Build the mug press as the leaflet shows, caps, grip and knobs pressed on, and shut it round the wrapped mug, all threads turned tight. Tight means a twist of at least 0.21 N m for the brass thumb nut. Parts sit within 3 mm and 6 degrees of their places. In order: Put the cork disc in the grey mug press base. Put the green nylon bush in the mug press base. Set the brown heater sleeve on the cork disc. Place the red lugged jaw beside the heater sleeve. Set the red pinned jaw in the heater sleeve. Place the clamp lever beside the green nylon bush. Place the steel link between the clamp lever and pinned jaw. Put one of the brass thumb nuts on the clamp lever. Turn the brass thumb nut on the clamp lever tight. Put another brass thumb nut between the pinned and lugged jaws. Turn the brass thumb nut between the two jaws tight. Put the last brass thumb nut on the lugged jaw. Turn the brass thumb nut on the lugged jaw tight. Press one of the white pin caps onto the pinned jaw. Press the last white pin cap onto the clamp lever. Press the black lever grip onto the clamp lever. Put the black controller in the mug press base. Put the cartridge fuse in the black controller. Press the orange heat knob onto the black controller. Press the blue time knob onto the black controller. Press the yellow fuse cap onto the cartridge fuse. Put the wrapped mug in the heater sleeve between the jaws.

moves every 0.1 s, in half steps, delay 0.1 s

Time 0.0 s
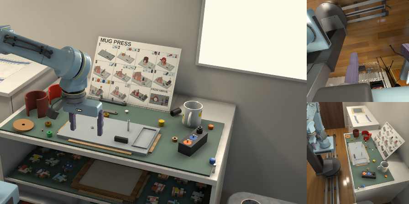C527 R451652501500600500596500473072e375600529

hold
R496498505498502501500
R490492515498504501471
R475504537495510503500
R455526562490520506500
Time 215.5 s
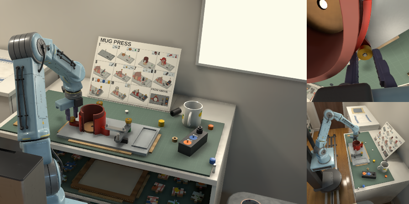C527 R429709617500600502425501434025e406613554

R502498499500510500510
R500498504500472500500
R499500510498436501500
R494502510497408499500
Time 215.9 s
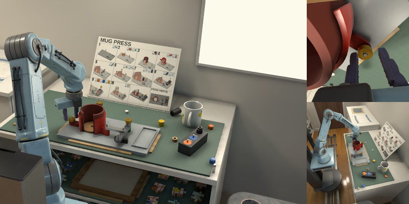C527 R430709617500600502422501437036e406613555

R489502509500390500500
R484500504500384500500
R485500502500384500500
R486500499500398500500
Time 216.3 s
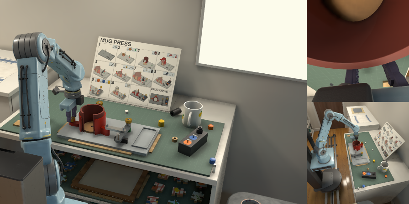C527 R428709619500600501482501402036e411612554

R491500496500420500500
R495500496500456500500
R500500496500490500487
R503500498500530500500
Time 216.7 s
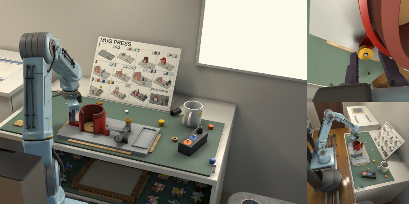C527 R425709618500600501540501408036e415611553

R507500501500564500500
R512500500500592500500
R514500497500612500500
R513500495500620500493
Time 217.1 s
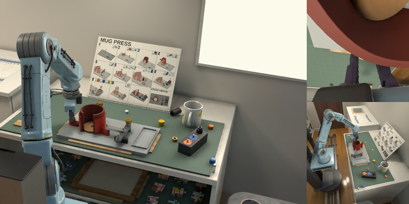C527 R427709618500600502489502401027e410612554

R512498493500618500504
R508498491500602500500
R507498492500582500500
R503498494500548500500
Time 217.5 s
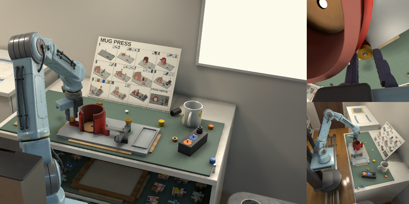C527 R429709617500600502425501433026e405613554

R501498497500512500510
R500498504500470500509
R499500510500438500500
R494502510498408501500
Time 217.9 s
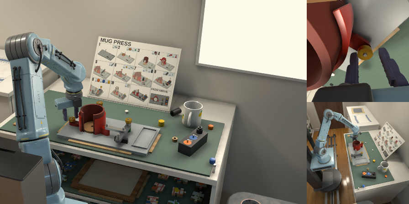C527 R430709617500600502423501437035e406613555

R489502509498390501500
R485500506500384500500
R483500503500384500500
R487500498500400500500
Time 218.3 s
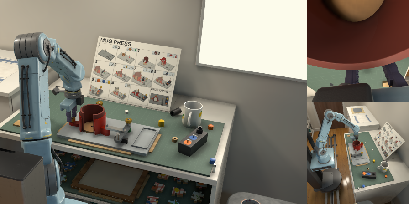C527 R428709619500600501483501402035e411612555

R491500496500420500500
R494500494500456500500
R500500496500490500488
R503500498500530500500
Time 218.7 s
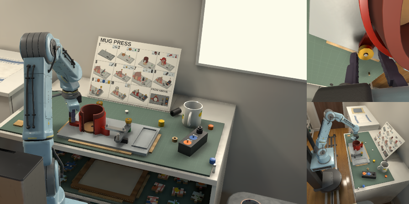C527 R425709618500600501539501408035e415611553

R509500500500564500500
R512500500500592500500
R514498497500612500493
R513498495500622500500
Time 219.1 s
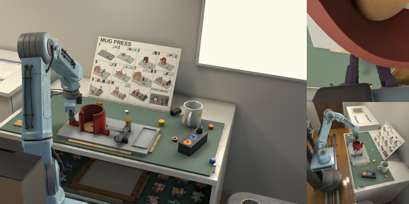C527 R427709618500600501489501401026e411612554

R512498493500620500500
R509498492500606500505
R505498493500582500500
R503498496500546500500
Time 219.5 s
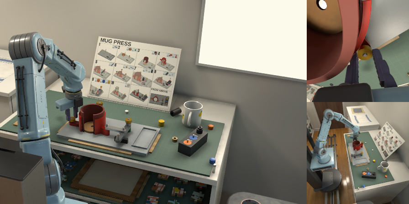C527 R429709617500600501425501434025e406613554

hold
R500498500
hold
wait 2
R500498504500468500510
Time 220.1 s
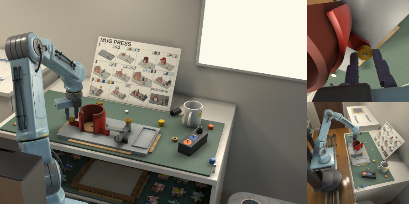C527 R430710616500600501413501451025e404613554

R499498510500434500500
R494500510500406500500
R489502509498390501500
R487500505498384501500
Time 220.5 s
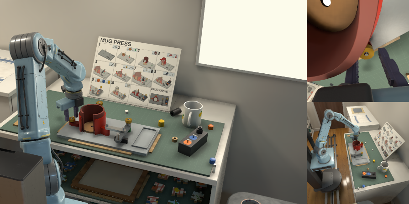C527 R429709618500600502442501418035e408612555

R485500502500384500500
R485500497500400500500
R488500495500422500500
R495500496500456500500
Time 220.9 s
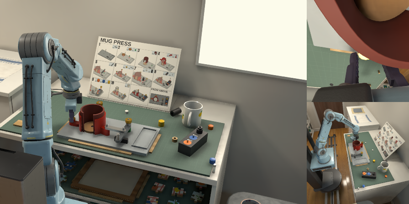C527 R426709619500600501522501402035e414611554

R500500496500490500487
R503500498500530500500
R507500501500564500500
R512500500500592500500
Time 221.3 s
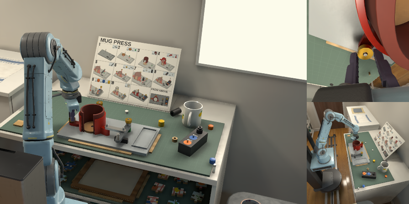C527 R426709618500600501532501405027e415611553

R514500497500612500500
R513500495500620500494e461508504
R512500493500618500500
R509500492500604500500
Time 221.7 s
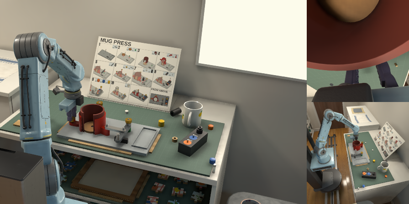C527 R429709618500600501447501415026e407613554

R505498493500580500500
R503498496500546500500
R502498499500510500510
R500498504500470500500
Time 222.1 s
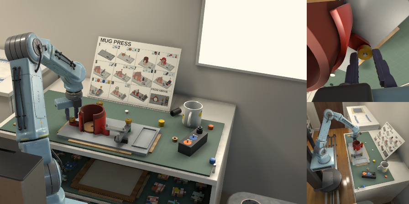C527 R430710616500600501414501449025e404613554

R499500510500438500500
R494502510500410500500
R489502509500390500500
R485500506500382500500
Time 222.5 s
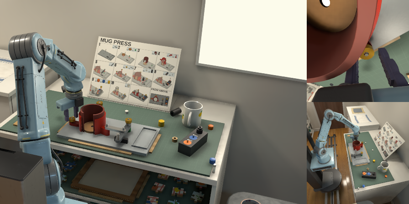C527 R429710618500600501441501419036e407613555

R483500503499384498500
R487500498499400498500
R490500494500422500500
R497500495500456500500
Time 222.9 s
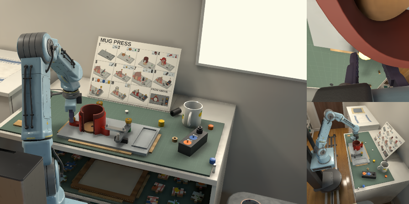C527 R426709619500600501521501402036e414612554

R500498496500490500487
R503500498498530501500
R507500501500564500500
R511500499500592500500
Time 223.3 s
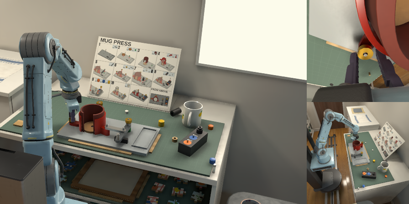C527 R426709618500600501532501405027e414611553

R514500497500612500500
R513500495500620500493
R512500493500618500504
R508498491500604500500
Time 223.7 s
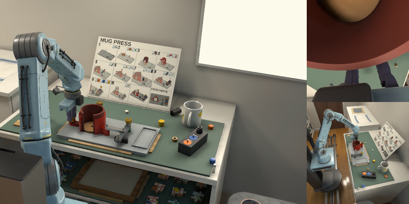C527 R429709618500600501448501415026e407613554

R507498492500584500500
R503498494500548500500
R501498497500512500510
R499498503500472500509
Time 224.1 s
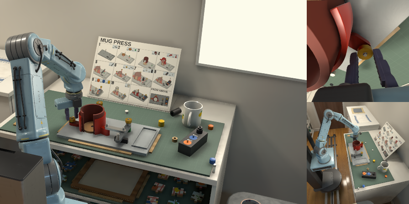C527 R430710617500600501414501449026e404613554

R498500508498438501500
R494502510498408501500
R489502509500390500500
R485500506500382500500
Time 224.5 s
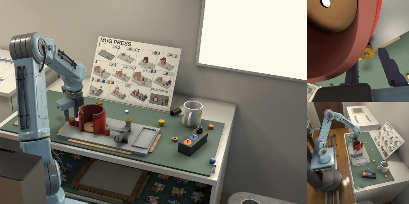C527 R429710618500600501441501419035e408613555

R486500503500384500500
R487500498500400500500
R488500495500422500500
R494500494500454500500
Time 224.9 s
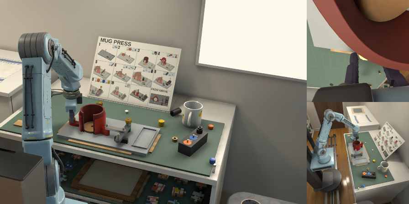C527 R426709618500600501528501404035e415611554

R500500496500490500488
R503500498500530500500
R509498500499564498500
R512500498500594500492
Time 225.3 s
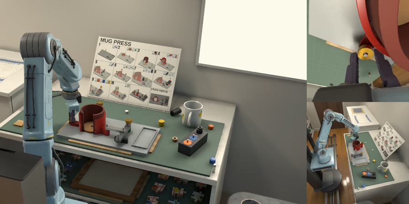C527 R426709618500600501532501405028e415611553

R514498497500612500500
R513498495498620501500
R511498491500620500504
R510498490500606500500
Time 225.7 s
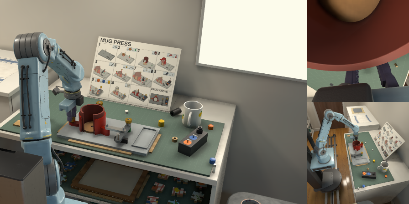C527 R428710618500600501448501415027e408612554

R506498490500584500500
R503498494500550500500
hold
hold
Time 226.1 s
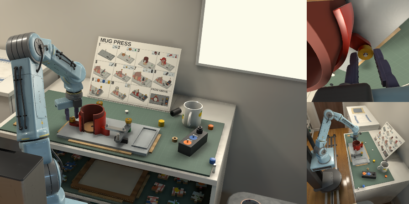C527 R430710617501600502414501448027e405613554

hold
hold
R497498504500470500510
R498500508498436501508
R494500510498408501500
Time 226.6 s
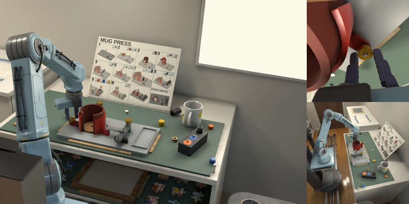C527 R430710617501600501418501442027e405613554

R490500510500390500500
R485500506500382500500
R485500502500384500500
R486500499500398500500
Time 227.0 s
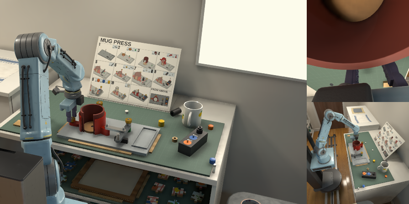C527 R428709619500600501482501402035e412612554

R490500494500420500500
R495500496500456500500
R500500496500490500488
R503500498500530500500
